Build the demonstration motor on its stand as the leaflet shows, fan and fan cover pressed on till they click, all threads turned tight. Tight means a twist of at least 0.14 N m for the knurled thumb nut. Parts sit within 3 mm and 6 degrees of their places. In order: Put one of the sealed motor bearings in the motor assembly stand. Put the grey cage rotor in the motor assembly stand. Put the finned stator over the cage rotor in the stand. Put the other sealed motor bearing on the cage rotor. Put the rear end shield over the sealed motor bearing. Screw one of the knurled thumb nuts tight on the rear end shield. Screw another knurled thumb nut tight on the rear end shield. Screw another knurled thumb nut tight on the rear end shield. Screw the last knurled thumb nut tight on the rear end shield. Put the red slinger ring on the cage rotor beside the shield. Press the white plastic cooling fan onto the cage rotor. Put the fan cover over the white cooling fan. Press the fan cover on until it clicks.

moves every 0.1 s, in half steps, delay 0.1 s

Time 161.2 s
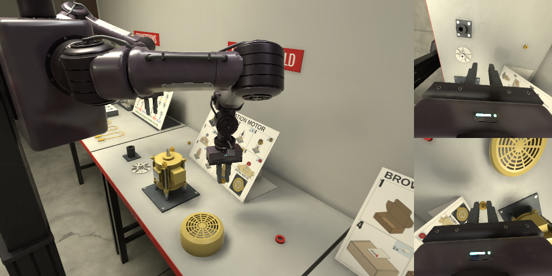C525 R514623430501600500405500468017e522519365 L438599524500600500578500563026e370499522

R422444546500402500500
R422448546499402502500
R425452546499402502500
R425458546500404500500e481462571
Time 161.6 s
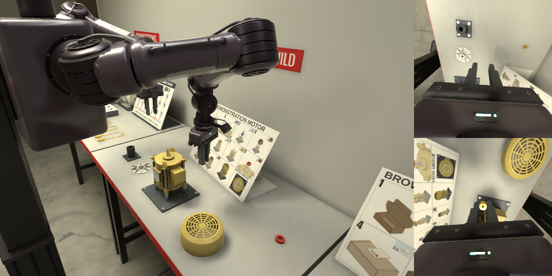C525 R498611441501600500454500411017e521511377 L438599524500600500578500563026e370499522

R426470545499408502500e477462572
R433486540499414502500e472466571
R454508529500440500500
R474524515500466500500
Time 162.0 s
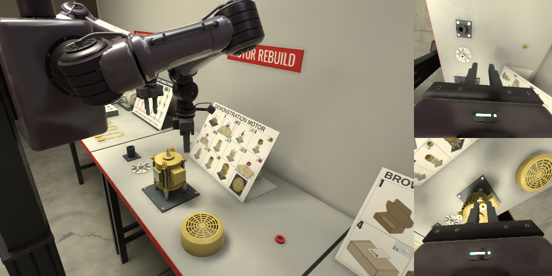C525 R483607451501600499519499402017e516502393 L438599524500600500578500563026e370499522

R489520504502486501500
hold
R501500496
R501498496500500500500
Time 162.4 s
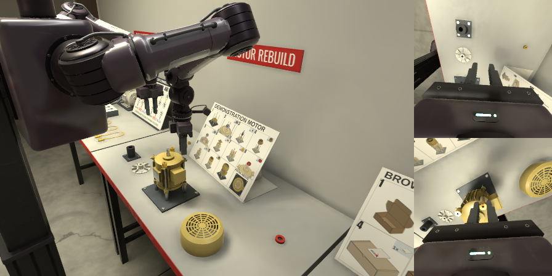C525 R481610452500600500529500404017e515503398 L438599524500600500578500563026e370499522

R500498497
R498500499500498500500
R500504497500482500500
R502508494500468500500
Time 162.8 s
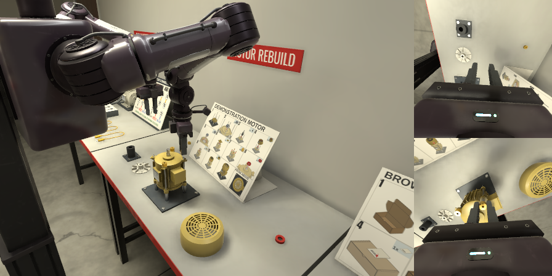C525 R481610452500600499532499405017e515503398 L438599524500600500578500563026e370499522

R504512495500474500500
R500516497500486500500
R500518497
R500514497
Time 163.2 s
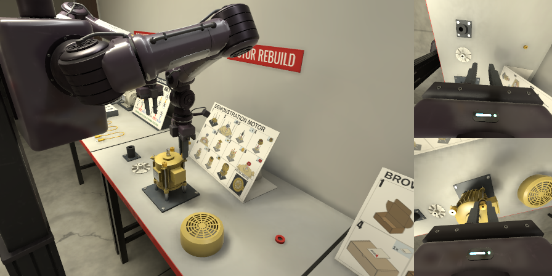C525 R481614452500600499547499412017e514504399 L438599524500600500578500563026e370499522

hold
hold
hold
hold
R500500497501548498500
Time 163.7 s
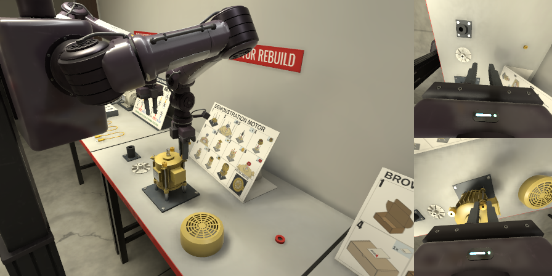C525 R481615452500600499547499412016e514505399 L438599524500600500578500563026e370499522

R500500497501598498500
R500500497502614501500
R500500497502616501500
R500500497502616501500e507524492
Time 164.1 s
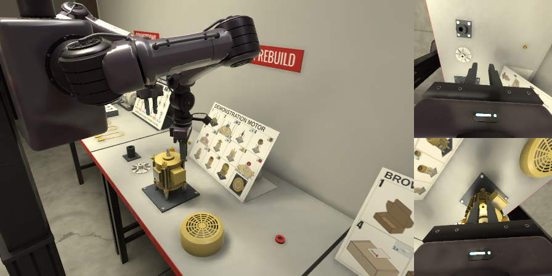C525 R481615452500600499479500402016e516509398 L438599524500600500578500563026e370499522

R500500497500616500500
R500500497500616500500
R500500497500616500500
R500500497501616498500
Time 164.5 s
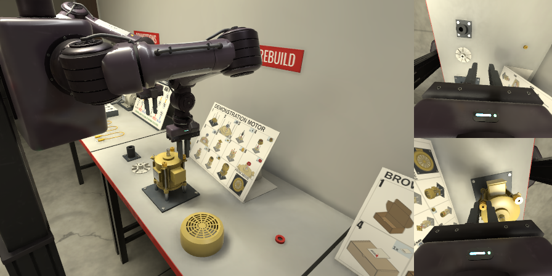C525 R481615452500600499411499454016e518515396 L438599524500600500578500563026e370499522

R500500497501616498500e504518495
R500500497500614500500e500500500 Le504506501
R500500497500614500500e500500500
R501500498501614498500e501506498
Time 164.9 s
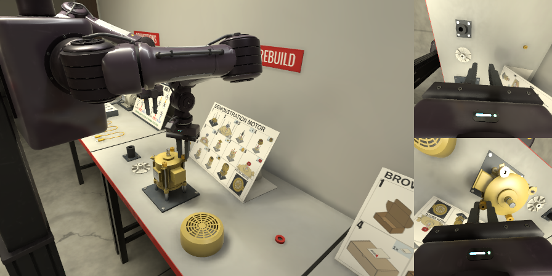C525 R481615452500600500408500540016e518518395 L438600524500600500578500563026e370499522

R501500498501616498500e499494504
R501500498500616500500
R501500498500616500500e498498506
R501500498501616498500e498492506
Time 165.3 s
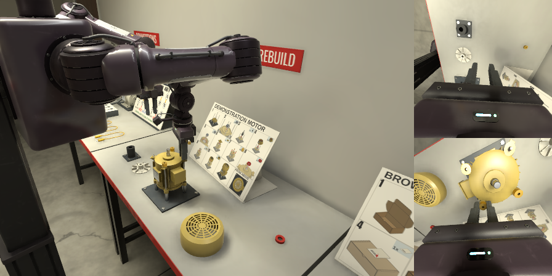C525 R481615452500600500473500596016e518519395 L438599524500600500578500563026e370500522

R501500498501614498500
R503500497500614500500e500502500
R503500497500616500500e498496506
R501500496501616498500e497498503
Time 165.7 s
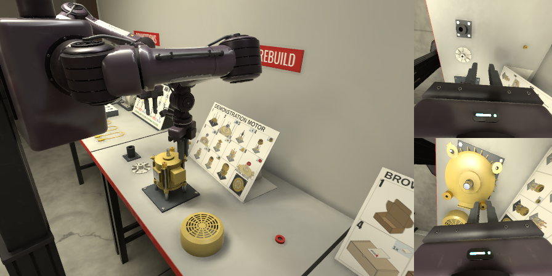C525 R481615452500600500558500582016e518519395 L438599524500600500578500563026e370500522

R501500496501616498500e498494506
R501500496500614500500
R501500496500614500500e498494506
R501500496500616500500
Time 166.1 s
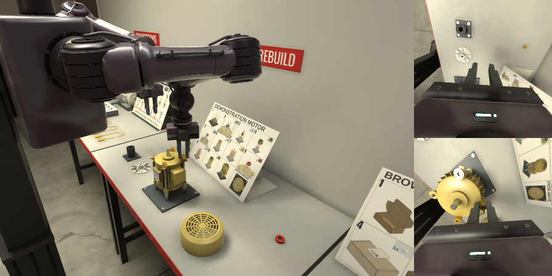C525 R481615452500600500600500507016e518519395 L438599524500600500578500563026e370499522

R501500496500608500510e501510498 Le504502498
R501500496500566500500
R501500496500522500500
hold
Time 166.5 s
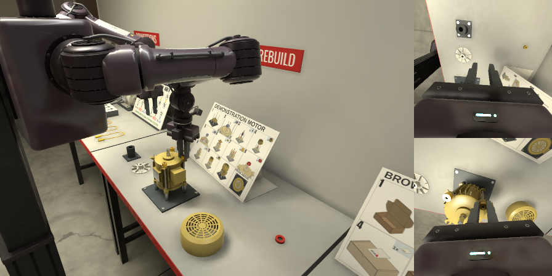C525 R481615452500600500585499447016e518519395 L438599524500600500578500563026e370499522

hold
hold
R497498497500490500500
R497498497500450500500
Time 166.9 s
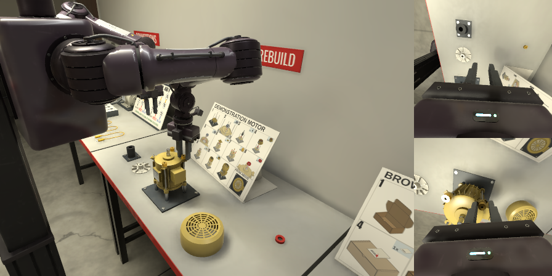C525 R481615452500600500586499449026e518519395 L438599524500600500578500563026e370499522

R498498499500408500500e496482507
R498498499500388500500
R500498497500384500500e494476510
R500498497500384500500
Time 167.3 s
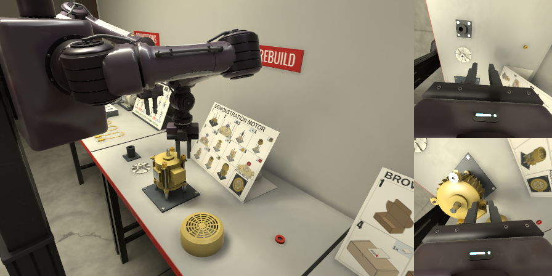C525 R481615452500600500597500525026e517515396 L438599524500600500578500563026e370499522

R500498497500386500500
R500500497500386500500e492476509
R498500496500384500500
R500498497500384500500e489474512
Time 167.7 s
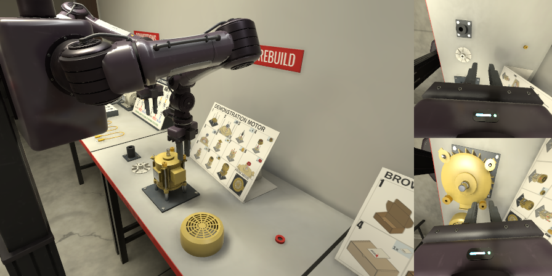C525 R481615452500600500552500586026e516511397 L438600524500600500578500563026e370499522

R498498499500386500500
R498498499500386500500
R500498497500384500500e487472512
R500498497500384500500
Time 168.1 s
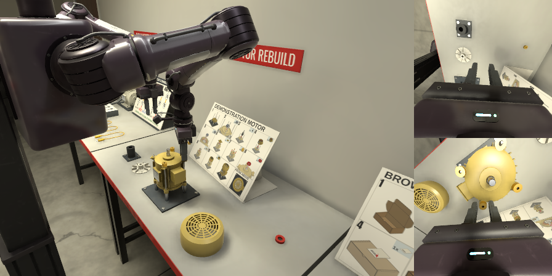C525 R481615452500600500466500594026e514505399 L438599524500600500578500563026e370499522

R500498497500384500500
R498500496500386500500
R500500497500386500500e495490506
R500498497500384500500e499498502
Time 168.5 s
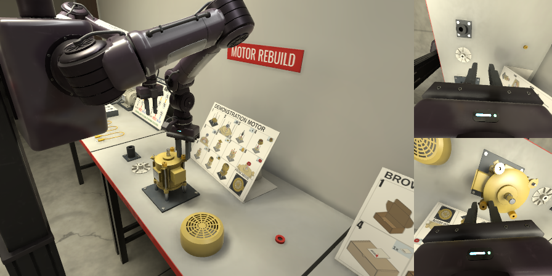C525 R481615452500600500406500533026e511499402 L438599524500600500578500563026e370499522

R500498497500386500500e500500500
R500500497500386500500e499498502
R500500497500384500500e500502503
R500498497500384500500e504508498
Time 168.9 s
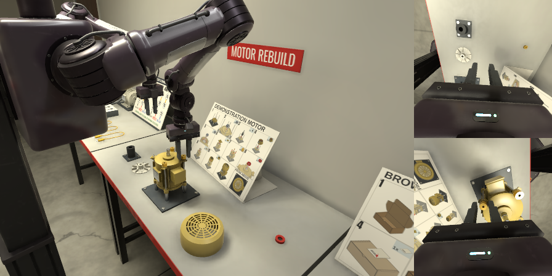C525 R481615452500600500415500448026e511498402 L438599524500600500578500563026e370500522

R500498497500386500500
R500500497500386500500e500504503
R498498499500384500500
R500500497500384500500
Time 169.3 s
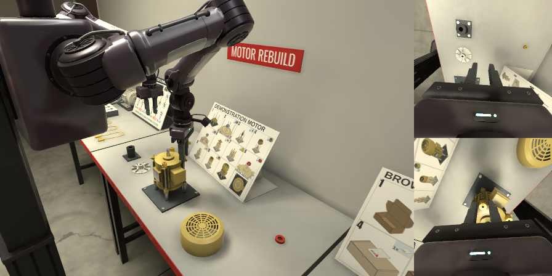C525 R481615452500600500486500401026e511499402 L438599524500600500578500563026e370499522

R500500497500392500500
R500498497500434500500
R500498497500478500500
R500498497
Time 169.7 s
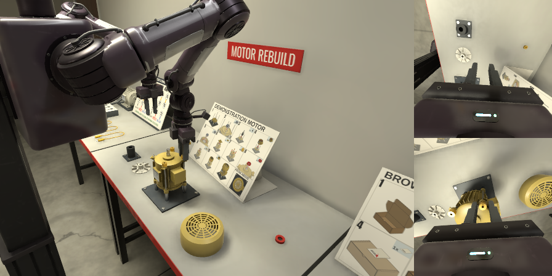C525 R481615452500600500547500412026e509495404 L438599524500600500578500563026e370499522

hold
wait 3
R501500496
hold
hold
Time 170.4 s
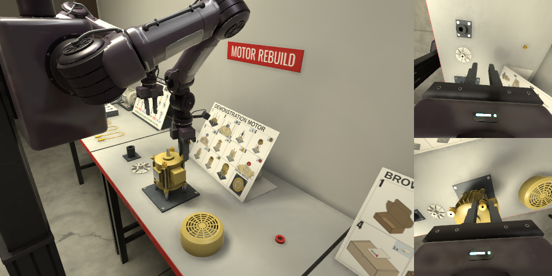C525 R481615452500600500547500412026e509494404 L438599524500600500578500563026e370499522

hold
R498498496500500500474
hold
hold
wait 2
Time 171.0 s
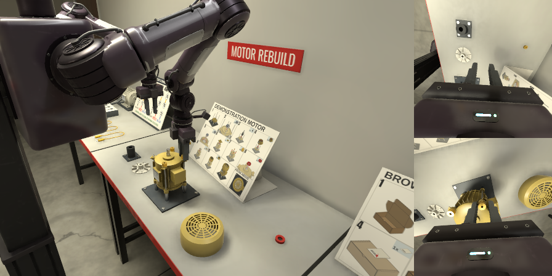C525 R481615452500600500547500412017e509494404 L438599524500600500578500563026e370499522

R502500494
R501500496500526500500
R501500496500574500500
R501500496500606500500
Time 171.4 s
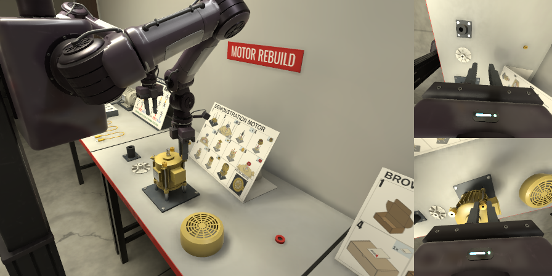C525 R481615452500600500540500408017e509495403 L438599524500600500578500563026e370499522

R501500496500614500500
R501500496500616500500
R501500496500616500500
R501500496500614500500
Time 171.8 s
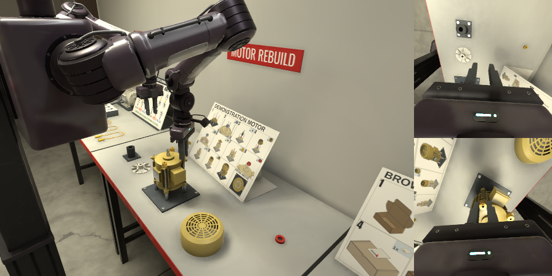C525 R481615452500600500458500409017e513502400 L438599524500600500578500563026e370499522

R501500496500614500500e509526492
R501500496500616500500
R501500496500616500500
R502500494500616500500
